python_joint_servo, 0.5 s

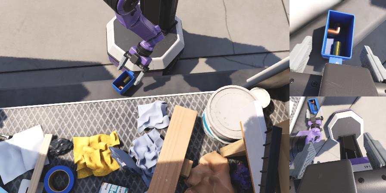R joints 144 1 72 66 101 126 -163, 421 51 639, 0 0 -100, 0 -100 0, 94. L joints 94 -9 -4 119 -24 84 -17, 398 236 62, 72 -4 -69, -6 -100 0, 94. Torso joints 662. Camera 702 577 1130, -24 -20 -95, -64 76 1
right.servo_j([2.511, 0.021, 1.263, 1.144, 1.755, 2.192, -2.851])
right.gripper.move(0.094)
left.servo_j([1.639, -0.157, -0.069, 2.073, -0.411, 1.464, -0.301])
left.gripper.move(0.094)
torso.move(0.662)

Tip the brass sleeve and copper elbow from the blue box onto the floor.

right.servo_j([2.513, 0.020, 1.262, 1.140, 1.754, 2.196, -2.855])
left.servo_j([1.435, -0.148, -0.089, 1.879, -0.459, 1.674, -0.393])
left.gripper.move(0.056)
